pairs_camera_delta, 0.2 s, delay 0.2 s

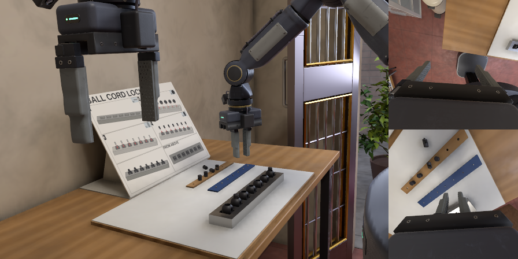R 133 64 1072, 5 98 20, 90 -13 41, 23. L -83 -11 425, 5 98 20, 45 -20 87, 110. Camera 369, -5 -98 -20

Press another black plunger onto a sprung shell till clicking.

R: position x=-61 y=+10 z=+60 rotation rx=+2.1 ry=+29.1 rz=+6.0 | L: position x=+0 y=+0 z=+0
